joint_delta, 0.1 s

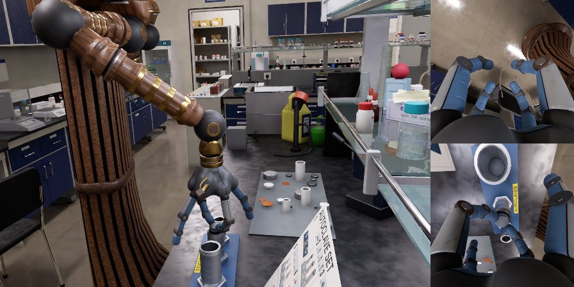R joints 103 95 -129 113 79 -53 -106, 334 -661 120, 0 0 -100, -46 89 0, 26, tips 0 -23 163, 116 0 177, 0 23 164, -116 0 177. L joints -8 -57 95 132 67 -115 108, -56 635 284, 0 0 -100, 90 -43 0, 60, tips 0 40 179, 39 0 178, 0 -39 178, -39 0 178. Torso joints 517. Base. Camera 307 -1538 606, 4 96 -27, 100 -6 -4

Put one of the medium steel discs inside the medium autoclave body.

R499496497497496502499485t500513490i500500500m502479485r500500500 L500500500500500500500499t500500500i500500500m500500500r500500500 B500500500
